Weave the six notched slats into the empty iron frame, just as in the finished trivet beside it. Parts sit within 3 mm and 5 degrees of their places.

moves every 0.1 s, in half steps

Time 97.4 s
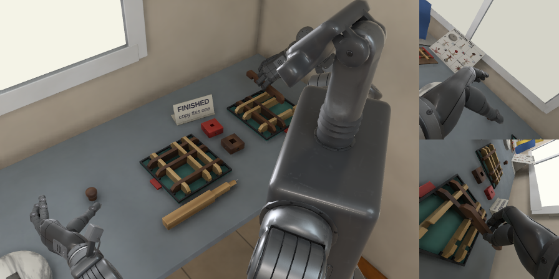C543 R558737572476589539421506439007t515538625i521560625m503559624r490540566l479539560e609690498 L427693402498522597599513499096t515512623i521394624m504394625r487393622l472396602e507719308

R582532499500488498500
R556530497
R533528497498496498500
R513522497498498498500
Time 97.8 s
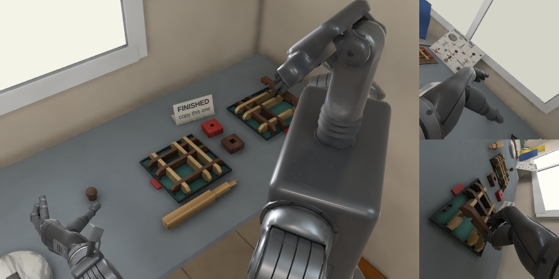C543 R571743572474589538425506434007t515538625i521560625m503559624r490540566l479539560e610689498 L427693402498522597599513499096t515512623i521394624m504394625r487393622l472396602e507719308

R502518498
hold
R498502498
hold
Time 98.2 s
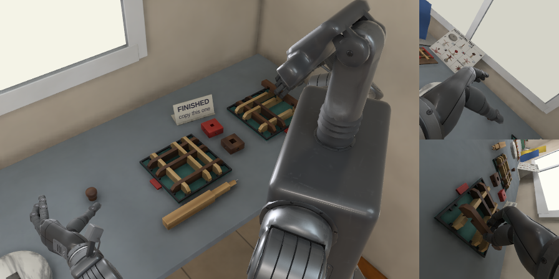C543 R572746572474589538425506434007t515538625i521560625m503559624r490540566l479539560e609689498 L427693402498522597599513499096t515512623i521394624m504394625r487393622l472396602e507719308

hold
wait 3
R494498499
hold
hold
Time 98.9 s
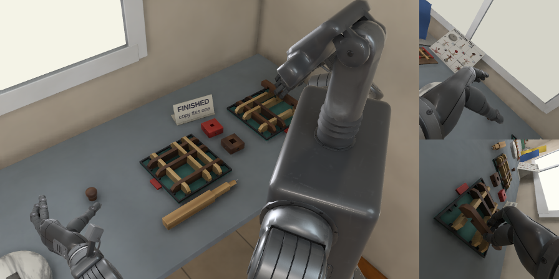C543 R571746572474589537425506434007t515538625i521560625m503559624r490540566l479539560e609689498 L427693402498522597599513499096t515512623i521394624m504394625r487393622l472396602e507719308

hold
R497496493
R496498491
R497502493
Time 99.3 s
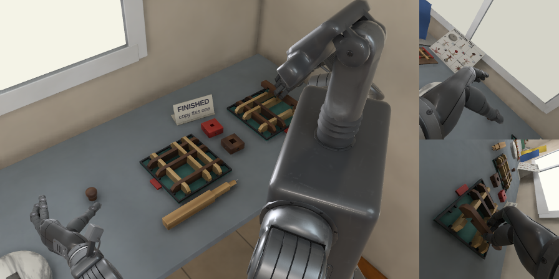C543 R571746571474589537425506434007t515538625i521560625m503559624r490540566l479539560e609690498 L427693402498522597599513499096t515512623i521394624m504394625r487393622l472396602e507719308

R498506498
R498510500
R496512499
R496514499
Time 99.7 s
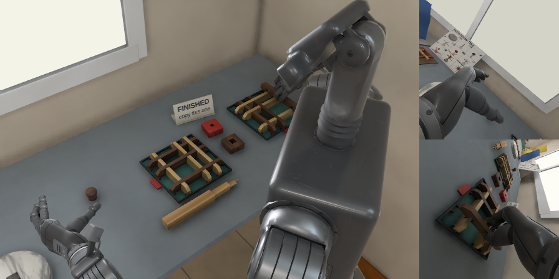C543 R571749571474589537425506434007t515538625i521560625m503559624r490540566l479539560e609691498 L427693402498522597599513499096t515512623i521394624m504394625r487393622l472396602e507719308

R498516498
R498516498
R498514498
R498510500
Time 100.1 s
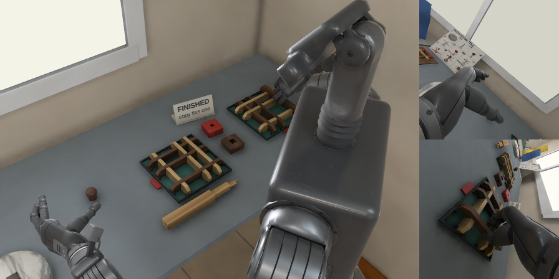C543 R571752571474589537425506434007t515538625i521560625m503559624r490540566l479539560e607691498 L427693402498522597599513499096t515512623i521394624m504394625r487393622l472396602e507719308

R498508500
R498506500
R498506500
R498506498
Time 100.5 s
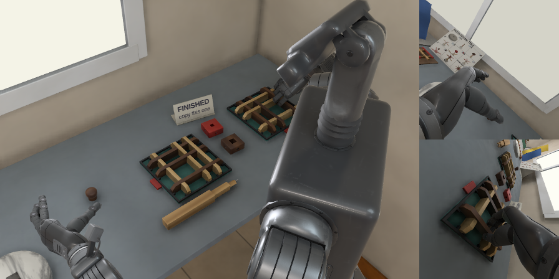C543 R571754571474589537425506434007t515538625i521560625m503559624r490540566l479539560e606692498 L427693402498522597599513499096t515512623i521394624m504394625r487393622l472396602e507719308

R498506498
hold
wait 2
Rt499505498i500495498m500495498
Rt500502499i500498499m500498499
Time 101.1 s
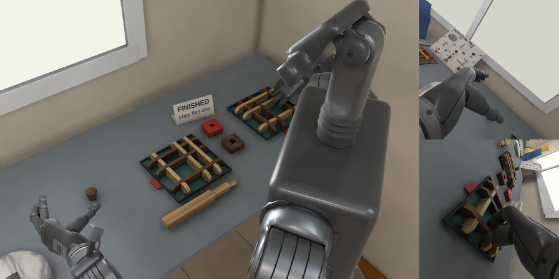C543 R571755571474589537425506434008t515537625i521560625m503559624r490540566l479539560e606692498 L427693402498522597599513499096t515512623i521394624m504394625r487393622l472396602e507719308

Rt500499500i500501500m500501500
Ri500502500m500502500
Rt500499500i500503500m500503500
Rt500498500i500503500m500503500
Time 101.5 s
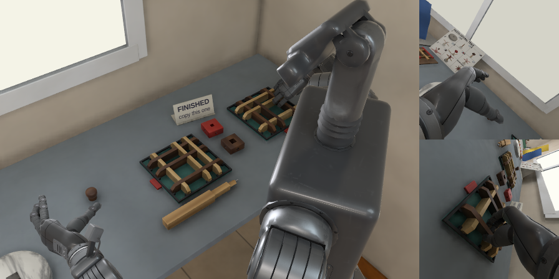C543 R571755571474589537425506434011t515535626i522562625m503561624r490540566l479539560e606692498 L427693402498522597599513499096t515512623i521394624m504394625r487393622l472396602e507719308

Rt500495499i500505500m500505500
Rt500494499i501503500m502503500
Rt500496499i502501500
Ri502498501m503499501
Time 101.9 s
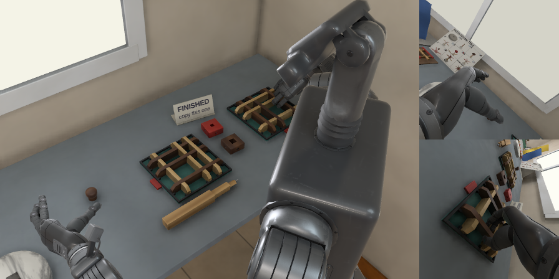C543 R571755571474589537425506434021t515530625i522566625m504565624r490540566l479539560e606692498 L427693402498522597599513499096t515512623i521394624m504394625r487393622l472396602e507719308

Ri501497501m502498501
hold
hold
hold
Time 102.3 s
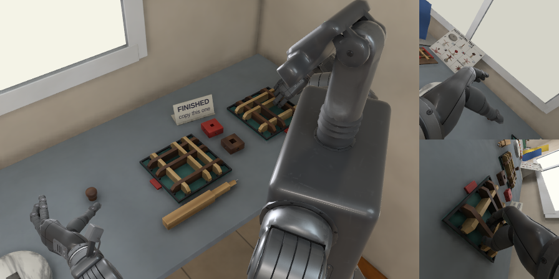C543 R571755571474589537425506434019t515530624i523563626m506563625r490540566l479539560e606692498 L427693402498522597599513499096t515512623i521394624m504394625r487393622l472396602e507719308

R496482499
R496464499
R491440496
R480426490498502500500
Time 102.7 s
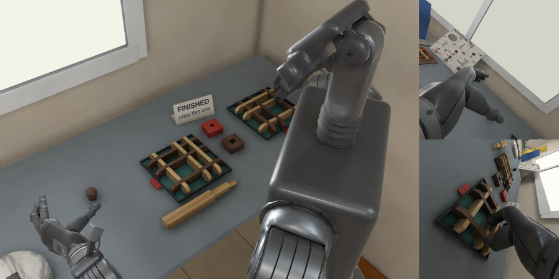C543 R570747571474589538425506434018t515530624i523563626m506563625r490540566l479539560e608691497 L427693402498522597599513499096t515512623i521394624m504394625r487393622l472396602e507719308

R453424478496502501500
R429430469495502503500
R410442461495502503500e506506491
R403454457493502505500e497508495
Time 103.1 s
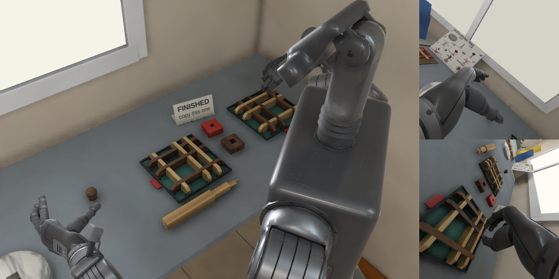C543 R558735565474590536424504435018t515530624i523563626m506563625r490540566l479539560e611691495 L427693402498522597599513499096t515512623i521394624m504394625r487393622l472396602e507719308

R397464454493502505500e488510500
R397470456493504505500e482514500
R407482458495502505500e481514502
R422492463495502505500
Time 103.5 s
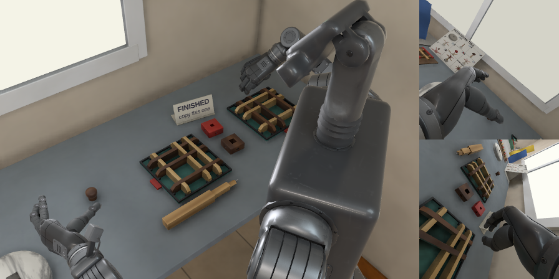C543 R539729556472591532423499437019t515530624i523563626m506563625r490540566l479539560e609693495 L427693402498522597599513499096t515512623i521394624m504394625r487393622l472396602e507719308

R444500474
R464504484497502504500
R481506492
hold
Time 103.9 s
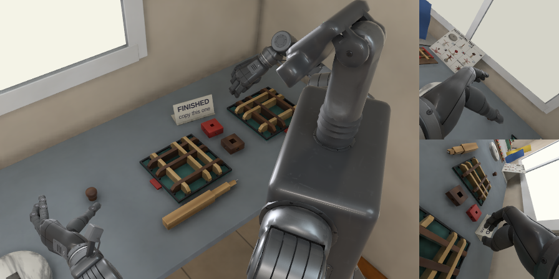C543 R530730552471591530422496438019t515530624i523563626m506563625r490540566l479539560e606695495 L427693402498522597599513499096t515512623i521394624m504394625r487393622l472396602e507719309

hold
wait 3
R500498498
hold
hold
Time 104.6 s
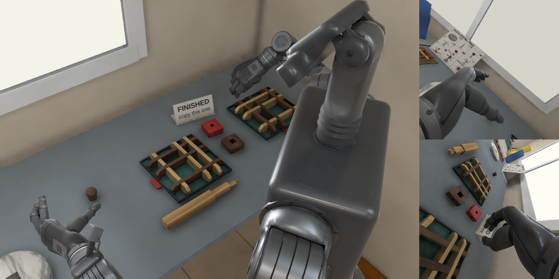C543 R530730552471591530422496438019t515530624i523563626m506563625r490540566l479539560e606695495 L427693402498522597599513499096t515512623i521394624m504394625r487393622l472396602e507719309

hold
hold
hold
hold
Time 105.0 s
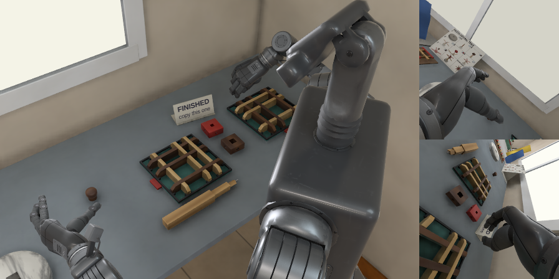C543 R530730552471591530422496438019t515530624i523563626m506563625r490540566l479539560e606695495 L427693402498522597599513499096t515512623i521394624m504394625r487393622l472396602e507719309

hold
hold
hold
hold
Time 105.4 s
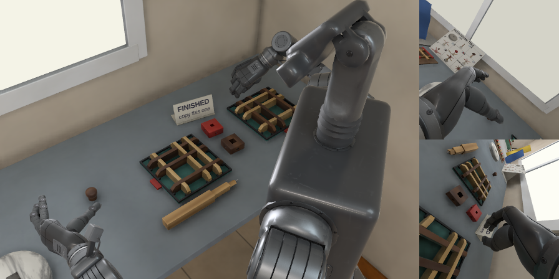C543 R530730552471591530422496438019t515530624i523563626m506563625r490540566l479539560e606695495 L427693402498522597599513499096t515512623i521394624m504394625r487393622l472396602e507719309

done
